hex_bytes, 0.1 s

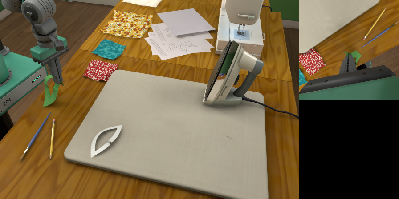R -323 619 794, 0 100 0, -56 0 -83, 2. Camera 730, 0 67 74, 100 0 0

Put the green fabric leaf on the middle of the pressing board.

8477DF7BD828808856F69
